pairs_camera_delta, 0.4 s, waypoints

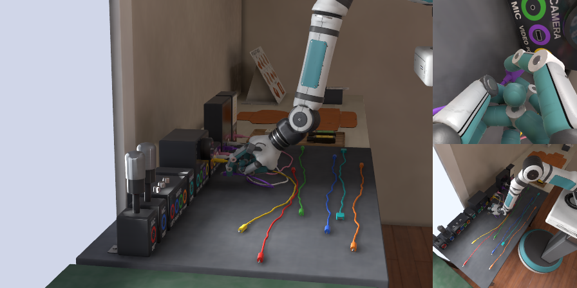R 53 86 1866, -71 60 37, 10 -44 89, 27, tips 0 23 115, 17 -11 145, 7 17 145, 19 -13 95, 24 8 73. Base. Camera 519, 0 -98 -21

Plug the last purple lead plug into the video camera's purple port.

position x=-14 y=+3 z=-5 rotation rx=+0.6 ry=-4.9 rz=-0.1 grip=-1 thumb thumb_x=+0 thumb_y=+10 thumb_z=-25 index index_x=-7 index_y=+12 index_z=-5 middle middle_x=+1 middle_y=-14 middle_z=-6 ring ring_x=-6 ring_y=-4 ring_z=-1 little little_x=-3 little_y=-1 little_z=+20 | base forward=+0 left=+0 turn_left=+0.0
